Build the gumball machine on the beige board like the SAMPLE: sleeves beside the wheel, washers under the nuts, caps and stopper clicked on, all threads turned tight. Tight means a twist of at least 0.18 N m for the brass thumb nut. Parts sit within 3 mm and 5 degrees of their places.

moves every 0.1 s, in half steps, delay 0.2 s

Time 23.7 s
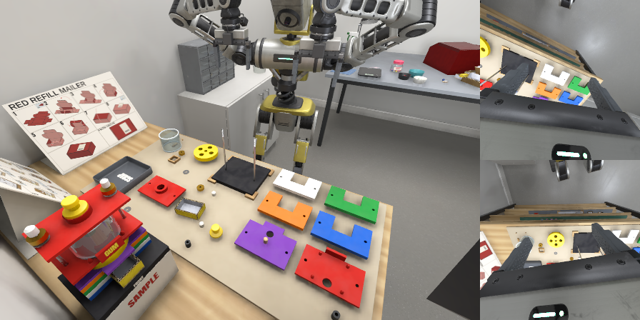C538 R487564474500600500595500468110e436523522 L553566427500600500595500468110e622524440

hold
B504500505
B516500519
B531501536
R500502493 B544502552
L502502494 B552503561
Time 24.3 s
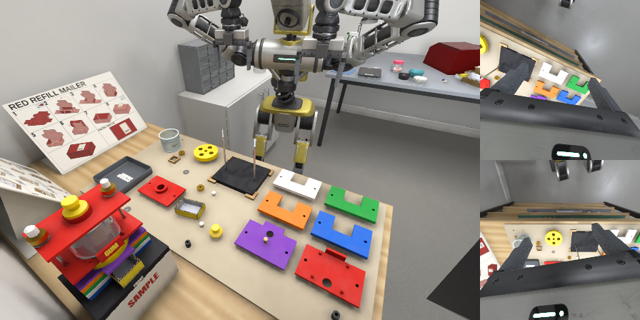C538 R488564468500600499596500471110e435523518 L555565424500600500596500471110e624524439

R502500497 B555503565
B552503561
B544502552
L500500503 B532501538
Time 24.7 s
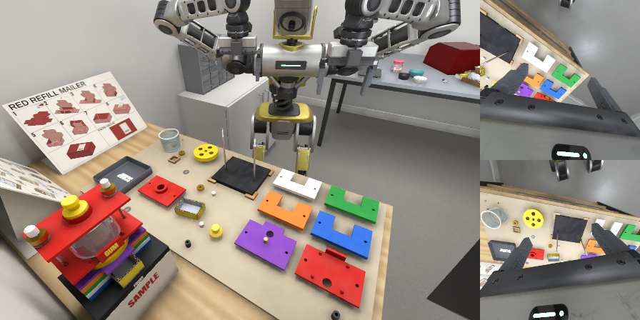C538 R495564435500600500599500489110e434523477 L569566404500600500599500489110e633524432

B517501521
R498498506 B504501500
L498498503 B498500480
B498500462
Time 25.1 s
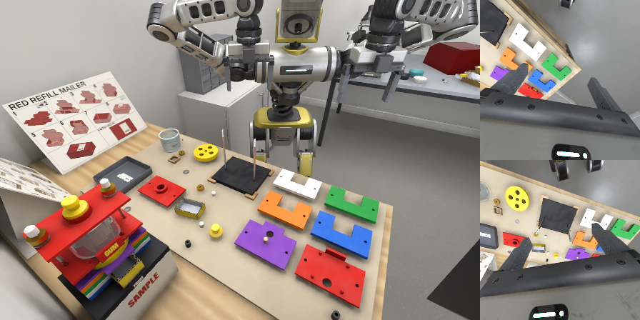C538 R501565418500600500600500498110e437522449 L577566394500600500600500498110e640524428

R496502499 L496500499 B500500447
B501500438
R499500502 L497500500 B500500435
B500500439
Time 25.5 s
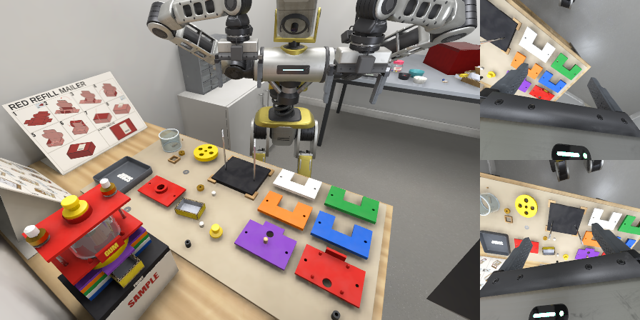C538 R492564425500600500599500486110e433523461 L565566392500600500599500486110e633524420

B500500448
L503500500 B501500463
B500500482
R501500498 L503500500
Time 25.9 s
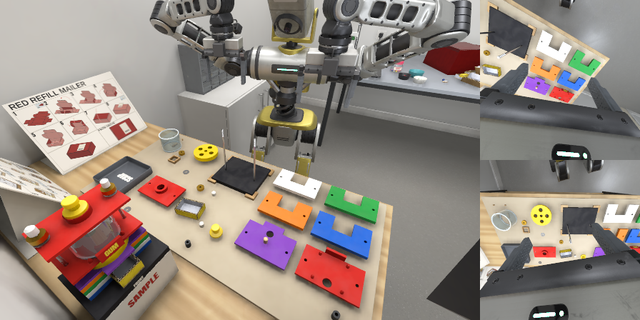C538 R482564436500600500595500470110e429523482 L547566391500600500595500469110e618524405

hold
R501500498
L500500500
hold
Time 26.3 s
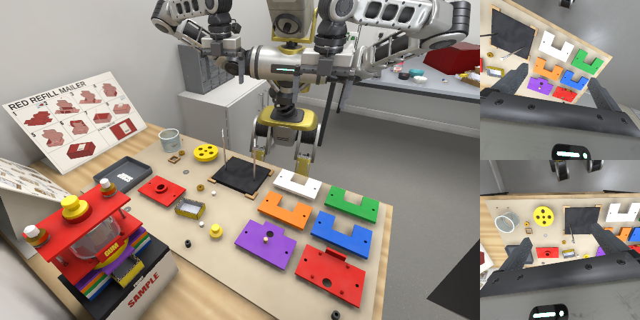C538 R481564437500600500595500468110e429523485 L546566391500600500595500468110e616524403

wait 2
R500502500 L500502500
R500514500e500514500 L500514500e500514500
R500530500e500530500 L500530500e500530500
R500540500e500542500 L500542500e500542500
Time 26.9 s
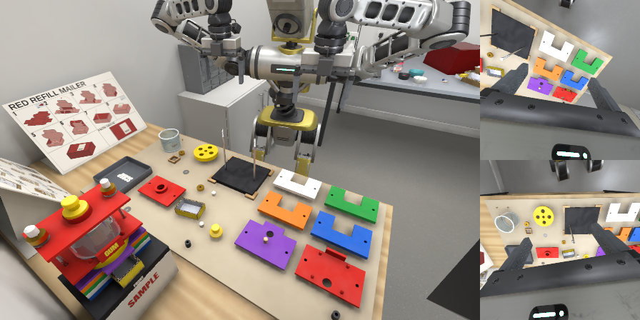C538 R481564437500600500595500468110e429523485 L546566391500600500595500468110e616524403

R500540500e500542500 L500540500e500542500
R500530500e500532500 L500528500e500532500
L500512500
hold
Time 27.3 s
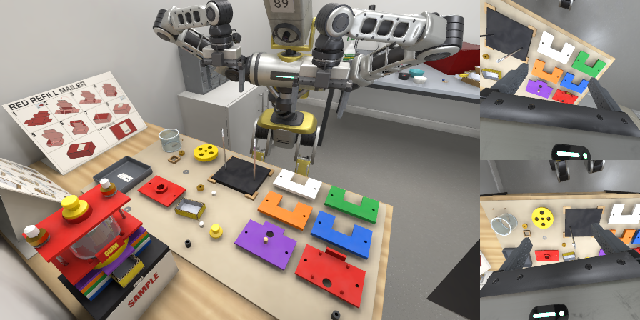C538 R481571437500600500595500468110e429530485 L546573391500600500595500468110e616532403

L500500500
hold
hold
L505518484500488500460
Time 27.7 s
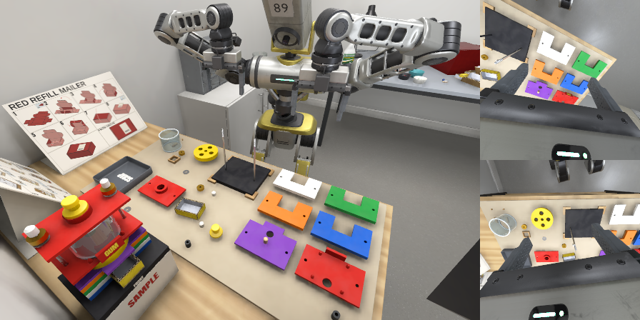C538 R481574437500600500595500468110e429532485 L546575391500600500595500468110e616533403

L509538464500474500460
L512560439500458500467
L516576420500446500500
L521588411500440500500e503534482
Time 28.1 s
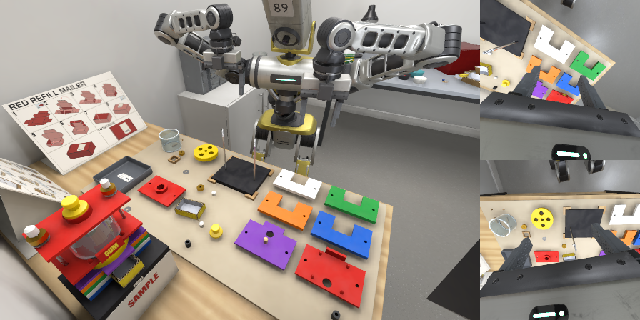C538 R481574437500600500595500468110e429532485 L547580386500600500598500480070e617535402

L522592409500436500500e496532482
L520594408500436500500
L520594405498436499500
L520594405497434500500
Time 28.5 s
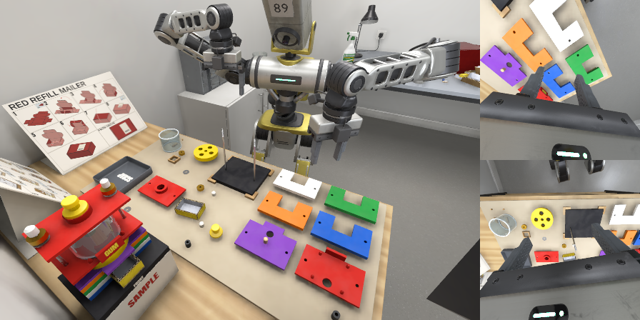C538 R481574437500600500595500468110e429532485 L552599367500600501597500525056e617542398

L522592407497434500500
L521588411499438502500
L517582416499444502500
L512564437498456499500
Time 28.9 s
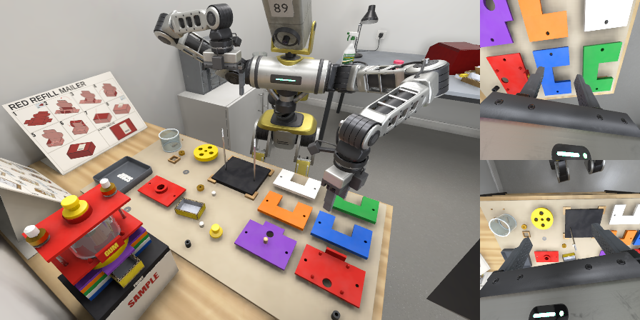C538 R481574437500600500595500468110e429532485 L556619347500600501574499567056e612552393

L508540459498470499500
L503518480
L500506493499496502500
L498500499
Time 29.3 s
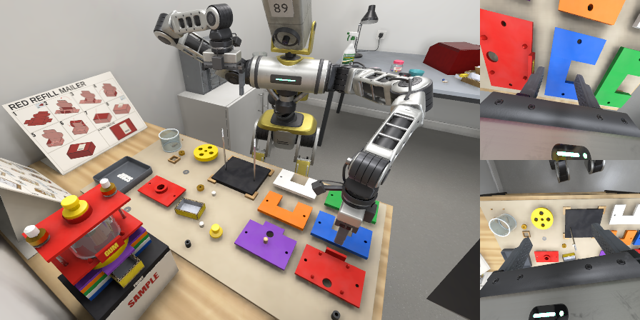C538 R481574437500600500595500468110e429532485 L559631335500600501552499586056e605561389

hold
hold
hold
L500514500
L499528502
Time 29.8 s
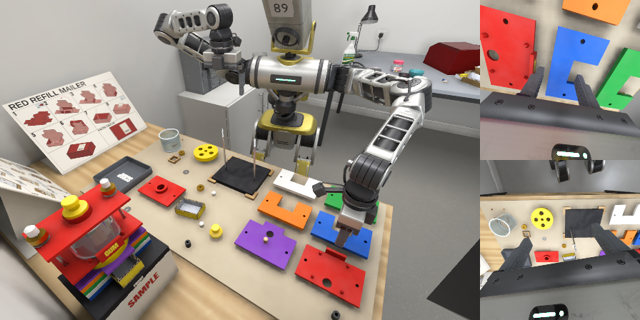C538 R481574437500600500595500468110e429532485 L559631335500600500551500586056e605562389

L499534502
L500530500e494508498
L500518500
hold
